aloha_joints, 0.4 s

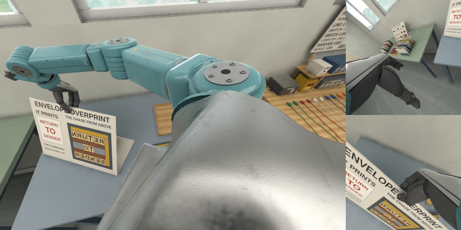R joints 81 30 -81 55 69 -92 110, 582 -285 253, -4 42 -91, 8 -90 -42, 0, tips 15 40 123, 23 54 124, 7 53 125. L joints 34 50 -7 132 52 -107 37, 407 309 380, 0 0 -100, -100 0 0, 96, tips 15 12 123, 21 -106 124, 4 -106 125. Torso joints 493. Base. Head -70 51. Camera 49 -72 685, 22 -60 -77, -94 -34 0
[0.589, 0.875, -0.125, 2.307, 0.901, -1.873, 0.646, 1.00, 0.015, 0.012, 0.123, 0.021, -0.106, 0.124, 0.004, -0.106, 0.125, 1.415, 0.520, -1.416, 0.966, 1.207, -1.605, 1.918, 0.00, 0.015, 0.040, 0.123, 0.023, 0.054, 0.124, 0.007, 0.053, 0.125, 0.493, 0.000, 0.000, 0.000, -1.219, 0.883]

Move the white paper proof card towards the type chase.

[0.588, 0.876, -0.124, 2.307, 0.902, -1.872, 0.646, 1.00, 0.015, 0.012, 0.123, 0.021, -0.106, 0.124, 0.004, -0.106, 0.125, 1.419, 0.515, -1.420, 0.973, 1.202, -1.615, 1.930, 0.00, 0.019, 0.070, 0.107, 0.021, 0.039, 0.117, 0.004, 0.035, 0.114, 0.494, 0.000, 0.000, 0.000, -1.219, 0.883]
